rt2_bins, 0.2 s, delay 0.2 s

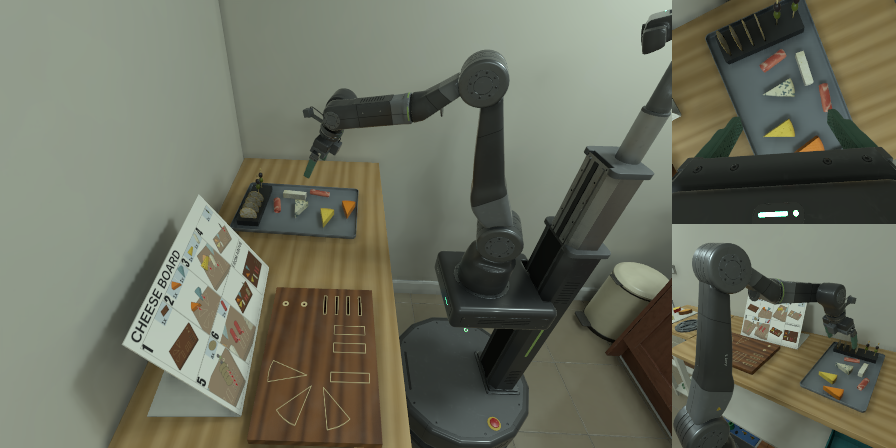R 588 -236 200, 35 -14 -93, -36 -93 1, 110. Base. Camera 516 774 782, 0 -78 -63, -100 -2 2

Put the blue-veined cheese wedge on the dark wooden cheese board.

0 131 129 127 127 124 134 0 128 128 128
